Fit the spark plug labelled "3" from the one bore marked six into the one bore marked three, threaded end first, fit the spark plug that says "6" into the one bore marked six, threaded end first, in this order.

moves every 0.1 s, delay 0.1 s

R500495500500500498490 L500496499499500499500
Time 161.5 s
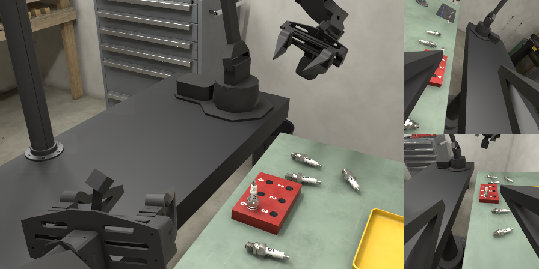C529 R488575345535524590593486467066 L545574447439528425420476555066

R501494501498500497500
R502493504496500495500
R504495507492499493500
R506497512487497491500
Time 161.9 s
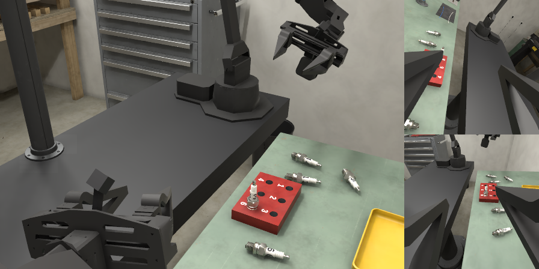C529 R488575345535525590593485467056 L545574447439528425420476555066

R508499516483496489500
R510500519479495488500
R511502521477495487500
R512503522476495487500
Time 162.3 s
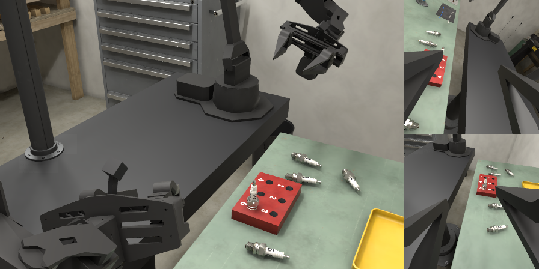C529 R490579350534539586593474475056 L545574447439528425420476555066

R513505523476494488500
R514508523477494489500
R514508523477494489500
R515509523477494489500
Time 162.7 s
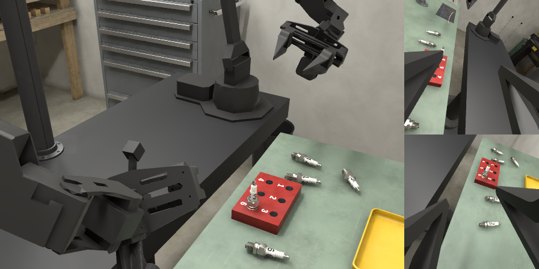C529 R494584357532557576592462489056 L545574447439528425420476555066

R515509523477494488500
R516509524477494489500
R516509524477494489500
R516509524477494489500
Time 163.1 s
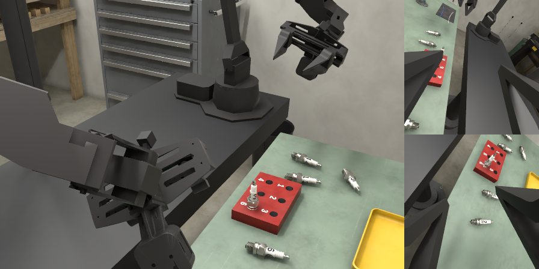C529 R498589363534571562588453506056 L545574447439528425420476555066

R516508524477494488500
R516508524477493488500
R517507525477493488500
R517507526477493489500
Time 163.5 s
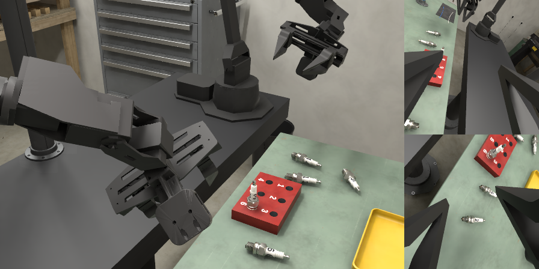C529 R501594370538581544583449524056 L545574447439528425420476555066

R517506527477493489500
R516507527477493489500
R515507526477492489500
R515506526477492489500
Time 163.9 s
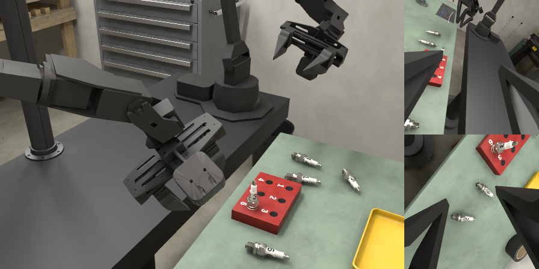C529 R505598377543587525576451542056 L545574447439528425420476555066

R515506526477492489500
R515506527477493489500
R516506527477493489500
R516506528477493490500
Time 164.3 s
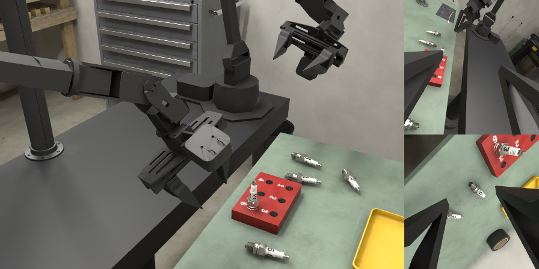C529 R509602384550586506568456559056 L545574447439528425420476555066

R516505528477494490500
R515505527477494490500
R515505527477494489500
R514505527477494489500
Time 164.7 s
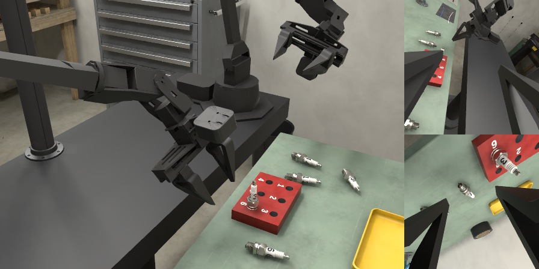C529 R514606391558581488560468573056 L545574447439528425420476555066

R514505528477494489500
R513505528477494490500
R513504527478494490500
R511503524480495491500
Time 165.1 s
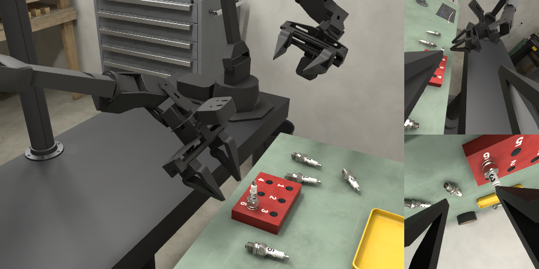C529 R518610399566570472553483583056 L545574447439528425420476555066

R510501520484496492500
R508498516488497494500
R506495511
hold
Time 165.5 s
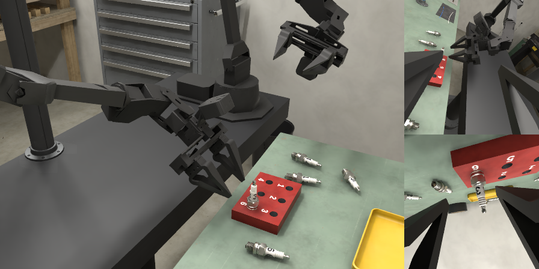C529 R520612404571560463549495587056 L545574447440528425420476555066

R503492505499499497500
hold
R502491504500500498488
R505494501501500498500
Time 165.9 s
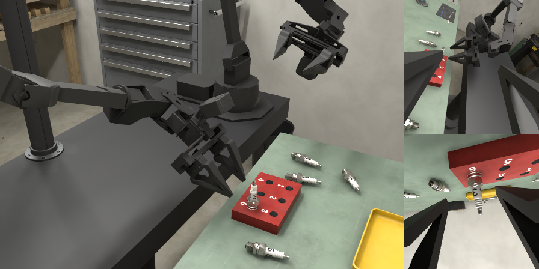C529 R520613405572558462548497588053 L545574447440528425420476555066

R509499497502499499500
R515505495503498499500
R521510492505498499500
R523511492505498499500
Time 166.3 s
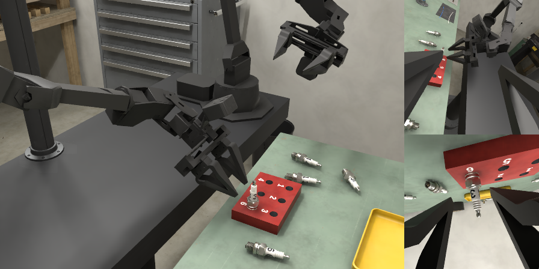C529 R523614404573559464547496588044 L545574447440528425420476555066

R523508494505499498500
R520505496
R517502497
R513498500
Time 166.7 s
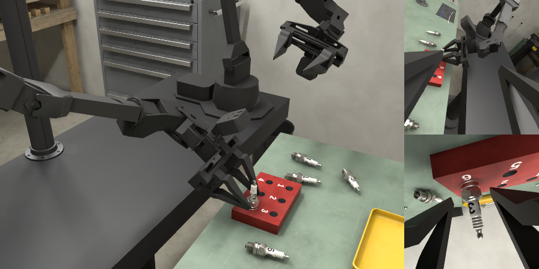C529 R528619402573560467546493588044 L545574447440528425420476555066

R510495501501499498460
R507493502501499498460
R506492502501499498468
hold
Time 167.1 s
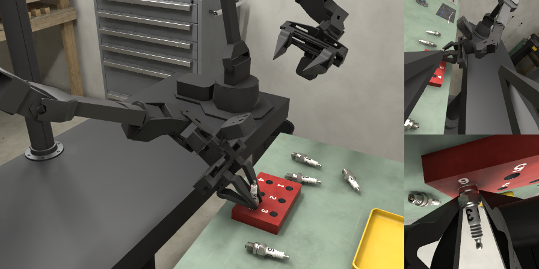C529 R530620401573560467546492589019 L545574447440528425420476555066

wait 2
R505476502503500496500
R505462502504500495500
R505453502
R505445502
R505439501505501494500
R507440500505501495500
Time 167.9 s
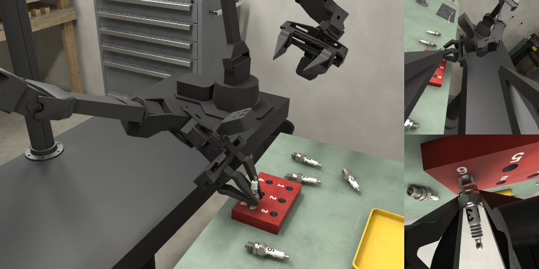C529 R530617401573560467545494589019 L545574447440528425420476555066

R511449496505501498500
R516459493506501503500
R522474489506501508500
R526486486506502510500
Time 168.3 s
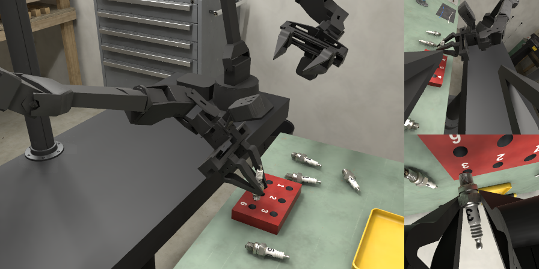C529 R532611400570563467546495589019 L545574447440528425420476555066

R524496487505502510500
R519506489504502508500
R512508493502501505500
R508505497
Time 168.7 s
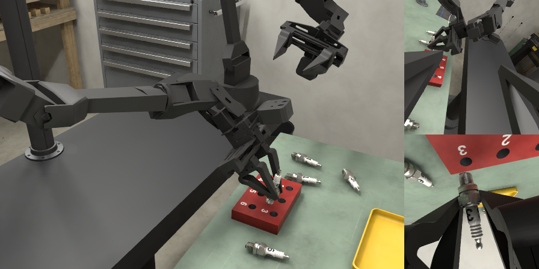C529 R538612396562572469547497588019 L545574447440528425420476555066

R505501499
hold
hold
hold
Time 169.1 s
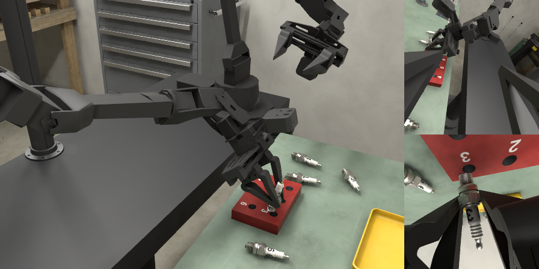C529 R539615395560573469548498588019 L545574447440528425420476555066

R503492502500499496500
R503492503499499495500
R502494504497499493500
R501495505496499491500
R501498505497498492500
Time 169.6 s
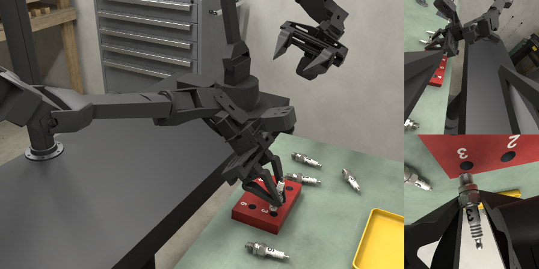C529 R539614395563570467548498588019 L545574447440528425420476555066

R501499504498498493500
R501501503
R502502502499499496500
R503501501
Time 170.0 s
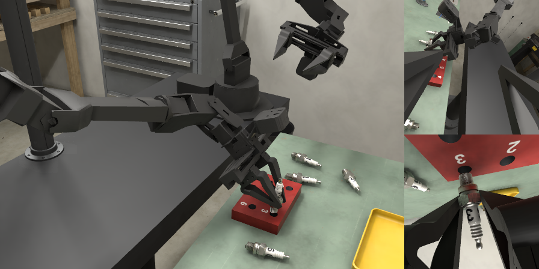C529 R540616396568566466547497588019 L545574447440528425420476555066

R505499501
R506498501501500498500
hold
R505485503503500495500
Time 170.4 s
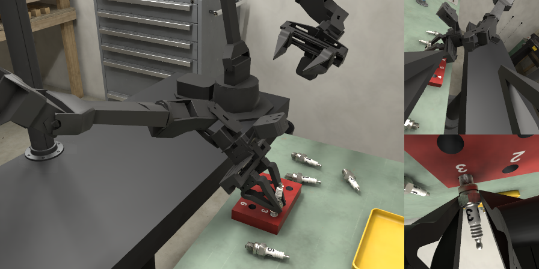C529 R540618396568565466547498588019 L545574447440528425420476555066

R503475505504499492500
R502472505504499489500
R499472506504498488500
R499477505
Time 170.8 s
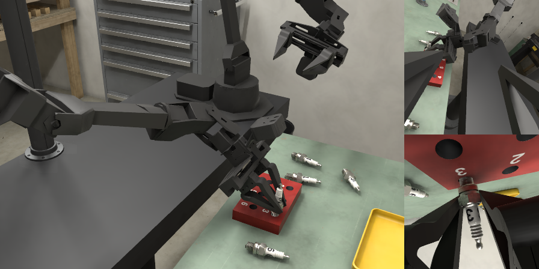C529 R540618396571562466547495588019 L545574447440528425420476555066

R499485505503499492500
R500490504501499495500
R500496504500499497500
R500498503
